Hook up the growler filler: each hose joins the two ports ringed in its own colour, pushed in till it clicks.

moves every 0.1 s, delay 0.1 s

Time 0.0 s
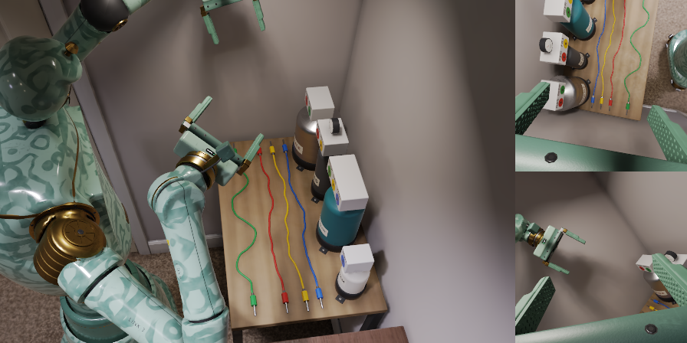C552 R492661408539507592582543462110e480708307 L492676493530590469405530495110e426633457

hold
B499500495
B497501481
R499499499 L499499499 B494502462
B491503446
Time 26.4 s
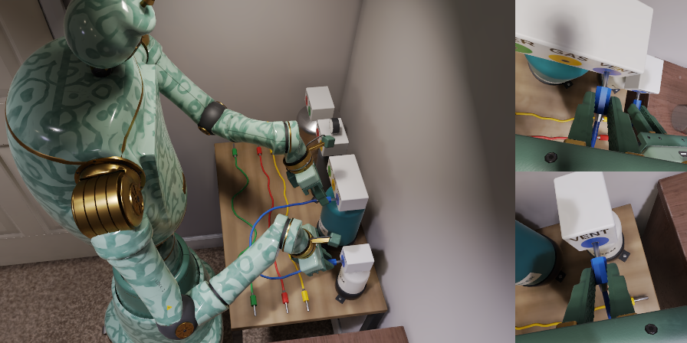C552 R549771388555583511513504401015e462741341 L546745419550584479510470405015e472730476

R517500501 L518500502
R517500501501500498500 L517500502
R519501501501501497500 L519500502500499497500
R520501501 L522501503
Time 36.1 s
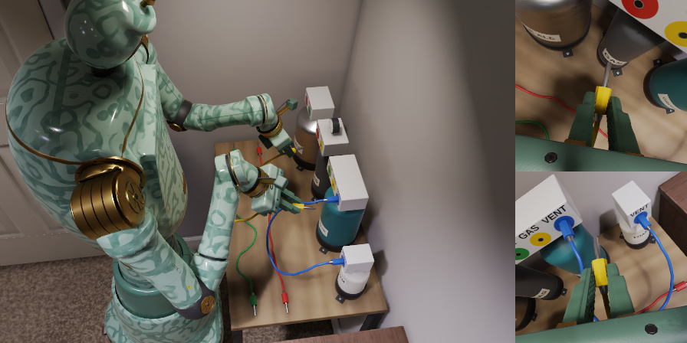C552 R529740414571570505489517402015e469741351 L527758471542590512540493409015e447744492

R520502539503484503500 L514478490498518496500
R519512528502487504500 L513481491497516496500
R515516515501490504500 L510486494498511497500
R510516506501494503500 L507490496499507498500
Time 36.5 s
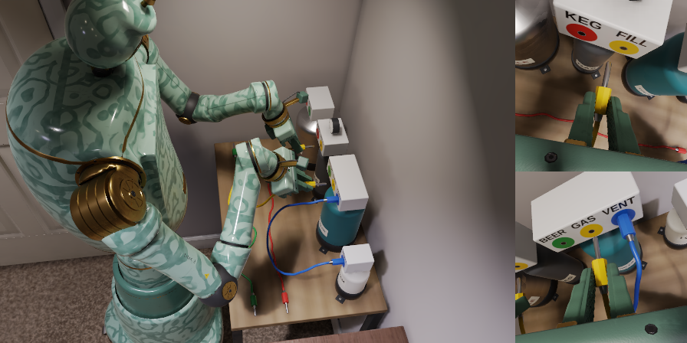C552 R537742429565573521509520402015e481735356 L533749467548588498517488402015e453741497

R505511501501497502500 L503495498499504499500
L501498499
hold
hold
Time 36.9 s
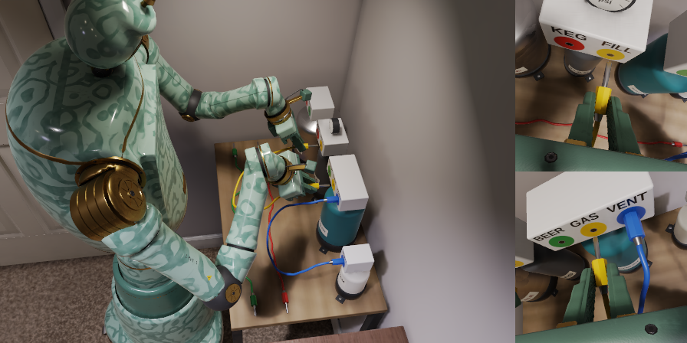C552 R539745430562575524512521403015e483733353 L535748466549587495512487402015e455739499

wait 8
R501500500500499500500 L500500500
R503501501 L502500500
R505500501499499500500 L504500500500499500500
R507499501 L506499500
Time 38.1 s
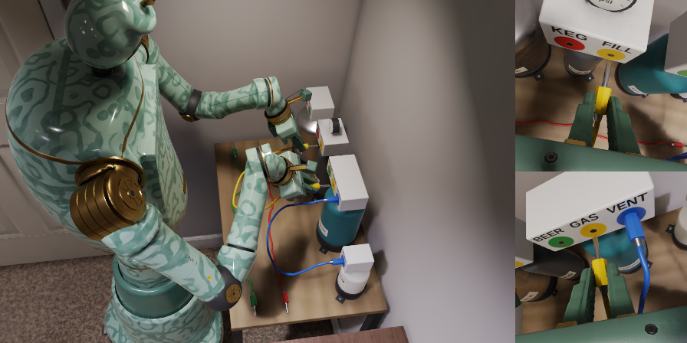C552 R539746430561575525513521403015e484733353 L535748466549587495512487402015e455739499

R509499501 L509499501
R511500501 L511499501
R512500501501500499500 L512500502
R514500502 L513500502500500499500
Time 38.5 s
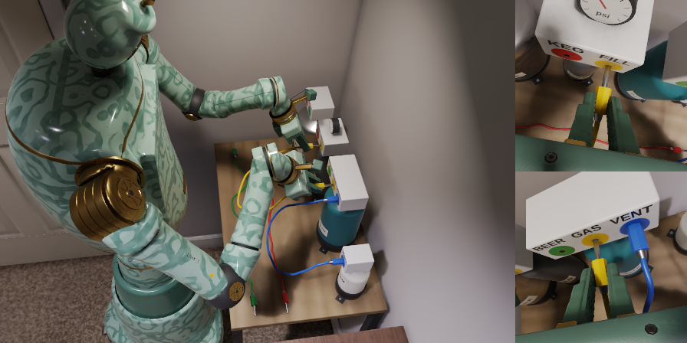C552 R543746430561575524513520403015e486731354 L539748466549587495513487402015e458738499

R514500502500500499500 L514500502
R517500502500500498500 L516501502500500498500
R517500502 L516501502
R520500502 L518501502
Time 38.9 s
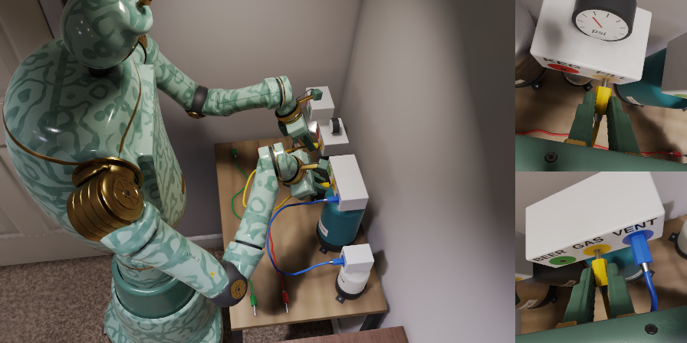C552 R546746431561575525514520403015e488730354 L542748467549587495513488402015e461736499

R521501503501501497500 L519501502500500498500
R521501503501501496500 L517501502
R519501502 L515501502
R520501503 L517501502500500497500
